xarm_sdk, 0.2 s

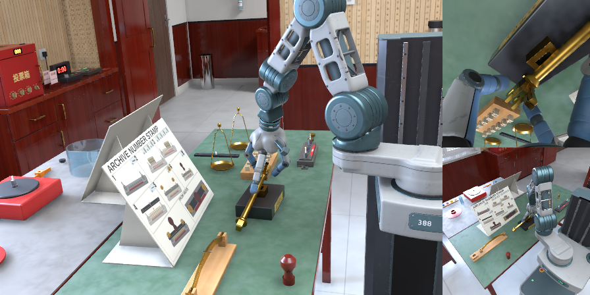R -194 -423 861, -27 -14 -95, -11 -98 18, 35, tips 0 -27 158, 125 0 138, 0 28 157, -124 0 138. Base. Camera 1159 -172 1413, -91 -26 -33, -25 96 -7
arm.set_servo_cartesian([-193.6, -422.9, 860.9, 169.5, 14.2, -9.2])
arm.set_gripper_position(188)
arm.move_thumb(0.0, -26.6, 157.7)
arm.move_index(124.5, 0.0, 137.6)
arm.move_middle(0.0, 27.8, 157.2)
arm.move_ring(-124.5, 0.0, 137.6)
base.move(0.0, 0.0, 0.0)

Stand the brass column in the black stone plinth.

arm.set_servo_cartesian([-193.5, -422.8, 860.8, 169.5, 14.2, -9.2])
arm.set_gripper_position(140)
arm.move_thumb(0.0, -20.6, 157.7)
arm.move_index(123.9, 0.0, 137.5)
arm.move_middle(0.0, 23.7, 157.2)
arm.move_ring(-124.3, 0.0, 138.1)
